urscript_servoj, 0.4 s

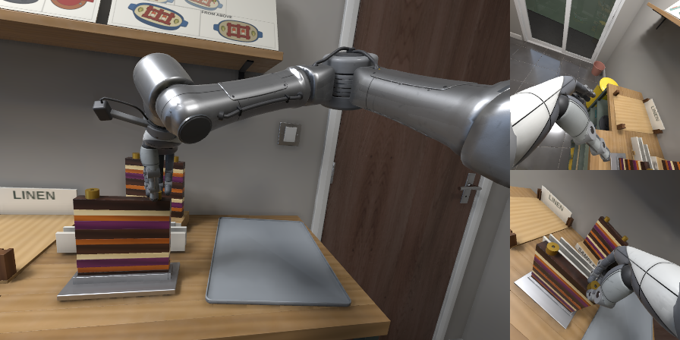R joints 99 52 -92 115 65 -84 111, 673 -124 214, 0 0 -100, 91 -41 0, 14, tips 16 36 134, 25 64 135, 6 69 136, -11 60 131. L joints 93 82 -59 125 -108 88 -23, 574 229 371, 64 -49 -59, -36 -87 33, 104, tips 9 10 133, 25 -112 135, 7 -113 135, -11 -113 131. Torso joints 716. Base. Camera 195 89 386, 66 -72 -21, -72 -69 9
servoj([1.7306, 0.9104, -1.6053, 2.0019, 1.1393, -1.4686, 1.9321]) # right
rq_move(221) # right
set_thumb([0.016, 0.036, 0.134]) # right
set_index([0.025, 0.064, 0.135]) # right
set_middle([0.006, 0.069, 0.136]) # right
set_ring([-0.011, 0.060, 0.131]) # right
servoj([1.6158, 1.4347, -1.0283, 2.1784, -1.8837, 1.5362, -0.3944]) # left
rq_move(0) # left
set_thumb([0.009, 0.010, 0.133]) # left
set_index([0.025, -0.112, 0.135]) # left
set_middle([0.007, -0.113, 0.135]) # left
set_ring([-0.011, -0.113, 0.131]) # left
set_torso([0.716])
set_base([0.000, 0.000, 0.0000])

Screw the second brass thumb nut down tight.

servoj([1.7618, 0.7973, -1.6019, 1.8918, 1.2970, -1.6905, 2.2592]) # right
rq_move(255) # right
set_thumb([0.017, 0.057, 0.127]) # right
set_index([0.023, 0.054, 0.131]) # right
set_middle([0.006, 0.057, 0.131]) # right
servoj([1.6164, 1.4330, -1.0287, 2.1814, -1.8850, 1.5383, -0.3907]) # left
set_torso([0.717])
set_base([0.000, 0.000, 0.0002])
